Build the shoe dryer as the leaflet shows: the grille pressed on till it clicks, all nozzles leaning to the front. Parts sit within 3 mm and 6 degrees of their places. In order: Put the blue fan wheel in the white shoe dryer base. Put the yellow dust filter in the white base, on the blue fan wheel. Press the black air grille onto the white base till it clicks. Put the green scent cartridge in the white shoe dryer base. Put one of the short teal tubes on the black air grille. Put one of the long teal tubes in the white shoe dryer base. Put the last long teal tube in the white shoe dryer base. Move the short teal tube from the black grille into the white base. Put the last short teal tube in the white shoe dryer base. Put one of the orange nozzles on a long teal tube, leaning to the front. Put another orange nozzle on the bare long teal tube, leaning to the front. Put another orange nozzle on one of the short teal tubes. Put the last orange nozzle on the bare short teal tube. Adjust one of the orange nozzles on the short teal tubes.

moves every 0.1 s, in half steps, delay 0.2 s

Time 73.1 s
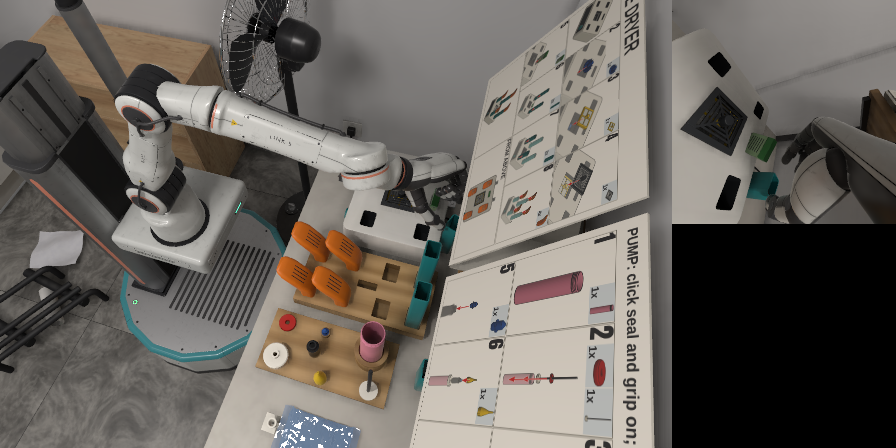C560 R554719383549582470559495581036t521527677i521607678m508561605r486558594l470555585e409650402

R479492516527474497500
R481502518525476498500
R487514516521480498500
R494520513514486500500
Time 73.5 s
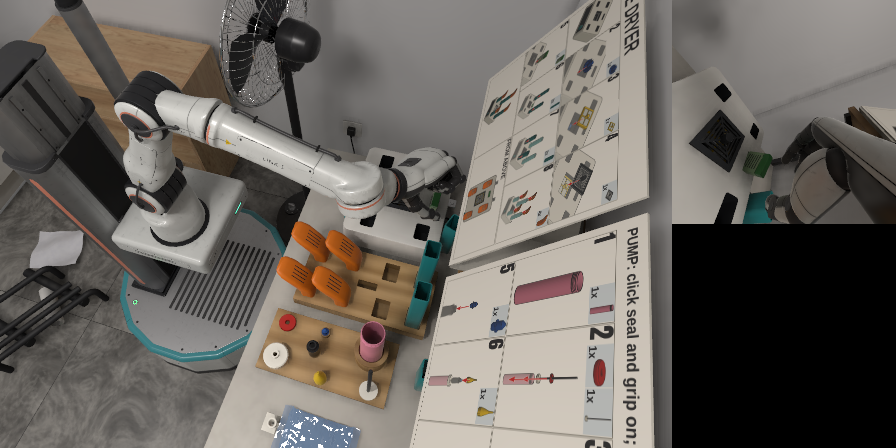C560 R550716388554584492544480587036t521526677i521607678m508561605r486558594l470555585e410651398

R499526510510492501500
R501524509
R500518507503498501500
R501510504
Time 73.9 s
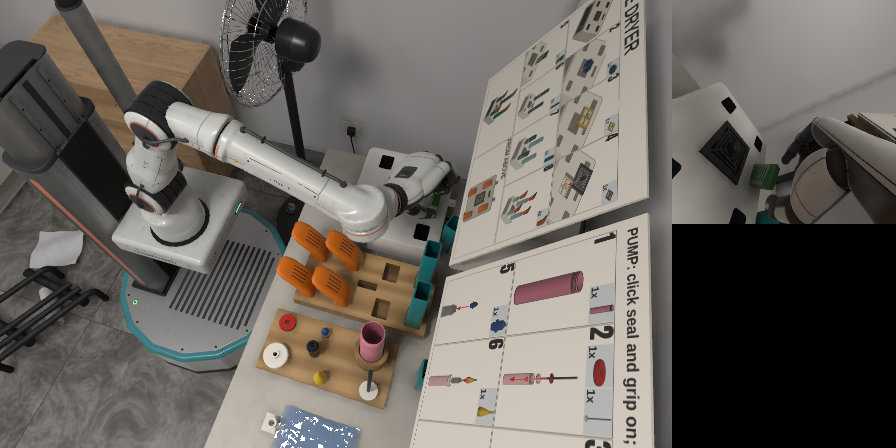C560 R548720393554583510533468589036t521526677i521607678m508561605r486558594l470555585e415653395

hold
R498500501
hold
hold
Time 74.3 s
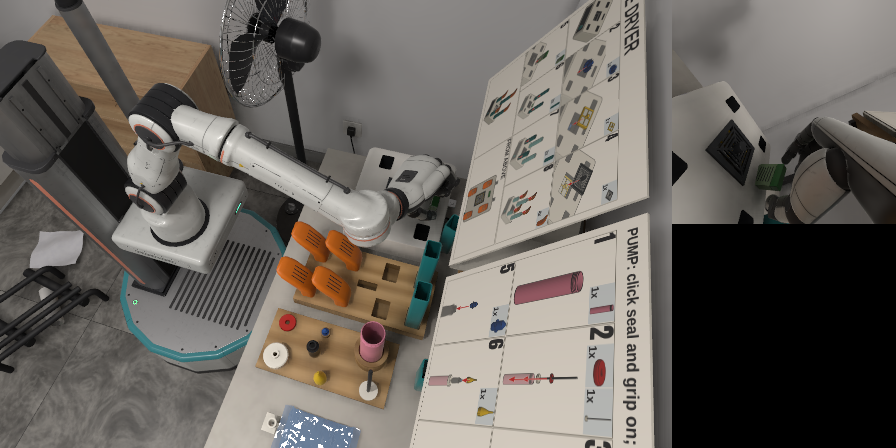C560 R549723394554583512532467589036t521526677i521607678m508561605r486558594l470555585e416654394

Rt500503500i500496500
Rt500506500i500494500
Ri500494500
Rt500505500i500494500
Rt500504500i500494500
Rt500504500i499494500
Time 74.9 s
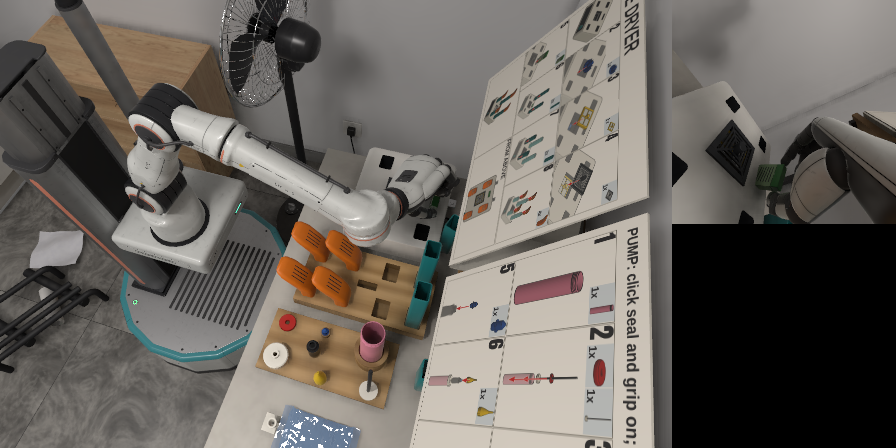C560 R549723394554583512532467589029t521531677i522602678m508561605r486558594l470555585e416654394

Rt500504500i499494500
Ri500495499
Rt501512497i502486496m500501497r500500497l501500497
Rt502522494i503477493m501500495r500500496l501501496
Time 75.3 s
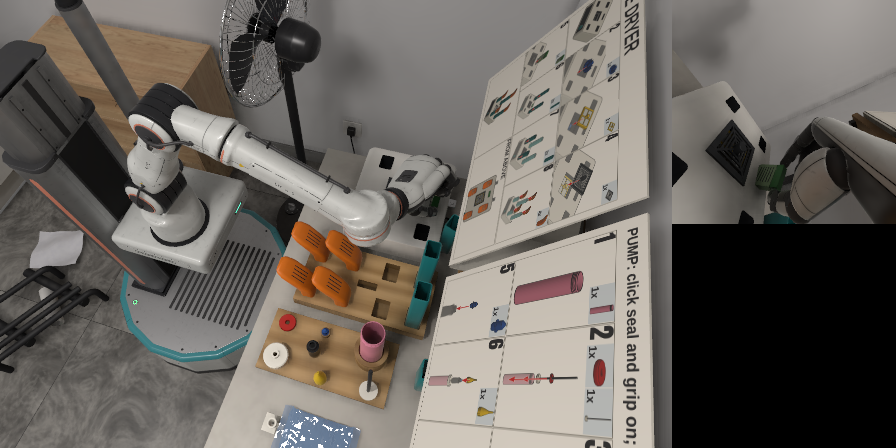C560 R549723394554583512532467589023t521535677i521598679m508561605r486558594l470555585e416654394

Rt502525493i503476493r500500496
R498494501497500499500t502526493i503475493m500500495r500500496l501501496
R498488504491500501500m500500496r500500496
R498484511481500503500i504475493m500500496r500500496l501501497
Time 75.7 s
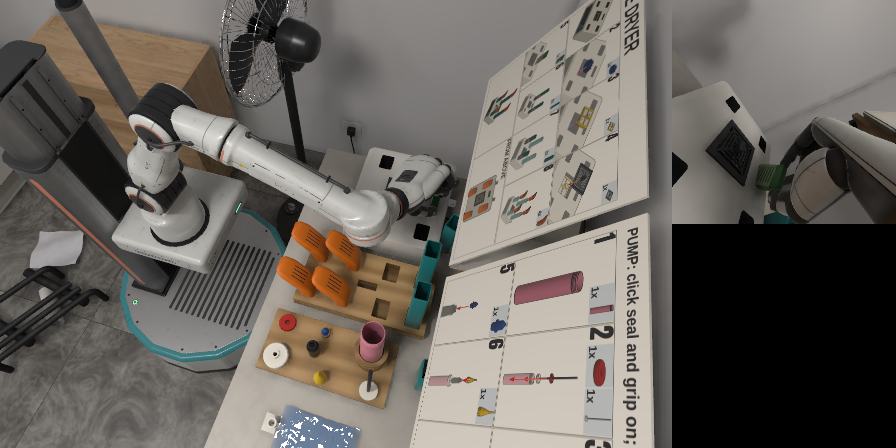C560 R549723394554583512532467589021t521536676i521595678m509561600r486558590l470556581e416654394

R499484517473500503500m500500496r499501496l500501497
R500484522469498504500m500500496r499501496l500501497
R502486521469498504500m500500496r500501496l500501497
R500488519473500503500m500501496r500501496l500501497
